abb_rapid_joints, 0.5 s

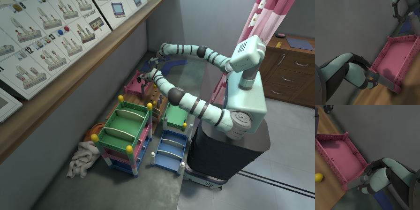R joints 75 62 -55 68 94 -66 31, 683 -331 154, 0 1 -100, 98 17 0, 38, tips 13 14 104, 20 65 105, 6 64 105. L joints 109 17 -100 53 83 -45 72, 688 -90 166, 20 -6 -98, -92 33 -21, 38, tips 13 -14 104, 20 -64 106, 5 -65 106. Torso joints 205. Base. Camera 325 708 935, 18 -62 -76, -95 -31 3
T_ROB_R: MoveAbsJ [74.9,61.9,-55.3,68.2,93.8,-65.8,31.1], vmax, fine, tool0;
T_ROB_R: g_MoveTo 38.3;
T_ROB_R: Set_thumb [12.6,13.7,104.3];
T_ROB_R: Set_index [20.0,64.6,105.0];
T_ROB_R: Set_middle [5.7,64.5,105.4];
T_ROB_L: MoveAbsJ [109.4,16.8,-100.4,53.5,82.5,-45.1,72.1], vmax, fine, tool0;
T_ROB_L: g_MoveTo 37.6;
T_ROB_L: Set_thumb [12.5,-14.3,104.4];
T_ROB_L: Set_index [19.9,-64.1,105.6];
T_ROB_L: Set_middle [5.2,-64.9,105.5];
Set_torso [204.8];
Set_base [0.0,0.0,0.0];

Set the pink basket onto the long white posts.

T_ROB_R: MoveAbsJ [71.8,60.4,-55.5,67.4,90.8,-61.7,29.9], vmax, fine, tool0;
T_ROB_R: g_MoveTo 28.7;
T_ROB_R: Set_thumb [12.6,18.7,104.3];
T_ROB_R: Set_index [20.0,60.6,105.0];
T_ROB_R: Set_middle [5.7,59.5,105.4];
T_ROB_L: MoveAbsJ [104.9,14.3,-101.8,51.3,75.7,-41.5,75.5], vmax, fine, tool0;
T_ROB_L: g_MoveTo 27.0;
T_ROB_L: Set_thumb [12.5,-19.3,104.4];
T_ROB_L: Set_index [19.9,-58.1,105.6];
T_ROB_L: Set_middle [5.2,-59.9,105.5];
Set_base [0.1,0.0,0.0];
